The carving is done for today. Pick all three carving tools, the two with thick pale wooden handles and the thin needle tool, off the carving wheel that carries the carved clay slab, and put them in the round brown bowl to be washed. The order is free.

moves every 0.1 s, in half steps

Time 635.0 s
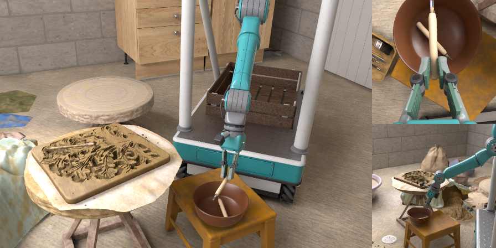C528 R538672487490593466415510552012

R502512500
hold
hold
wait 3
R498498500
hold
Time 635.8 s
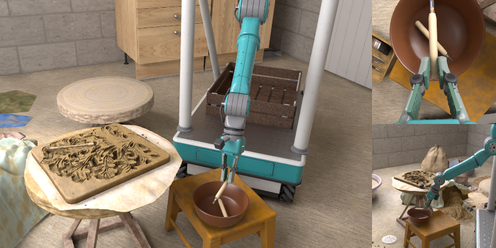C528 R538673487490593466415511552012

hold
R500502502
R500516502
R502532502
R502550500
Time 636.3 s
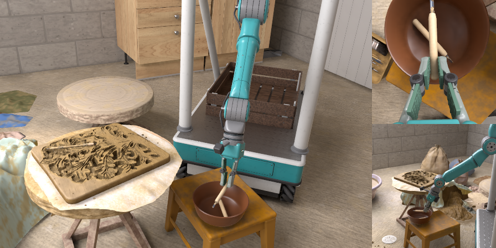C528 R538679487490593465415511552012

R500562500
R500550500
R500530502500500500516
R503514504
hold
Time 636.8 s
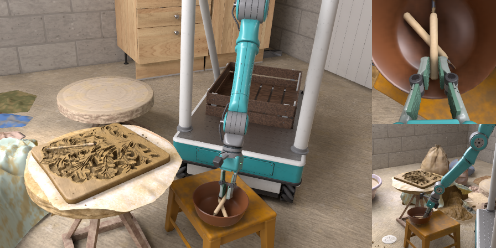C528 R539689487490593465415511552018

hold
hold
hold
hold
hold
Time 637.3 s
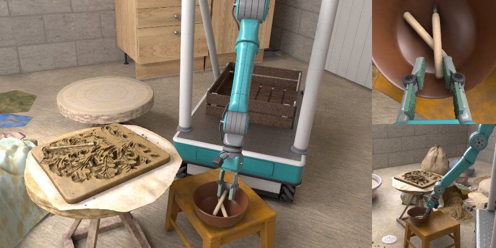C528 R539689487490593465415511552028

R498480500
R498458500
R496438503
R492422501
R482410503500504502500
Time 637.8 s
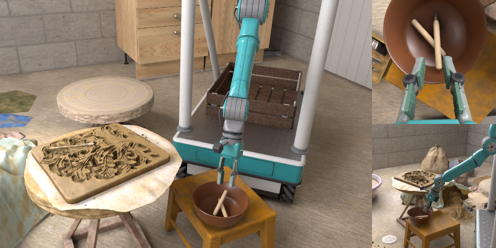C528 R537675488490593466415510552028

R474402502499510504500
R462402503499516504500
R450406505499520506500
R438412507497520508500
R428420508497520508500
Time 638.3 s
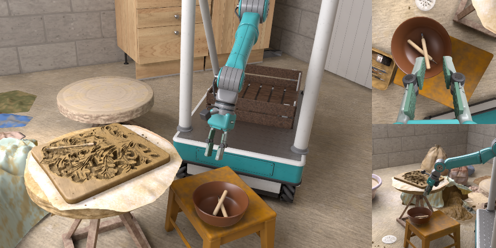C528 R524650489480592467424507565028

R419430510499520506500
R410440509499520506500
R405450512499520508500
R401458512499522508500
R396466511499522508500
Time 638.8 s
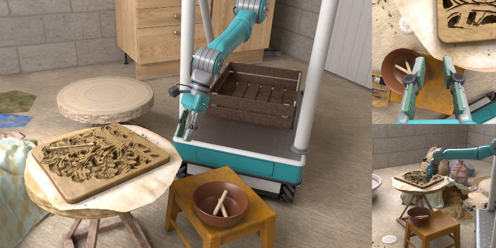C528 R502637492471591470436505577028

R395474513499520508500
R393480513499520508500
R393486513499522508500
R393488513499522508500
R393490513499520508500
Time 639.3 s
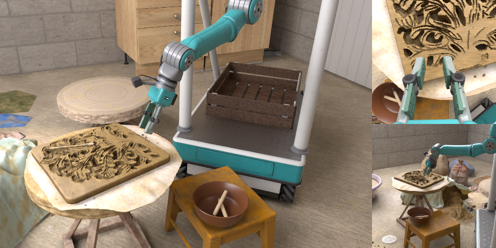C528 R471633496459588476453502588028

R393492513499520508500
R393496512499520508500
R393500512499520508500
R393506512499522508500
R396516511499518506500
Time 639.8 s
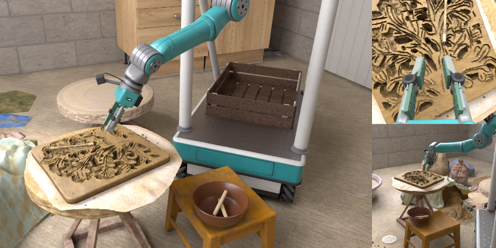C528 R442634499450585484470500595028

R404526506499512504500
R426532503
R452532501500502502500
R478522501
R492506501
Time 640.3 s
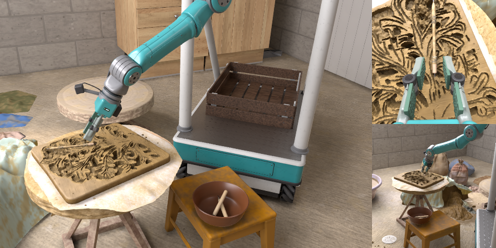C528 R428642499448584486474500596028

hold
hold
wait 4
R504496499
hold
hold
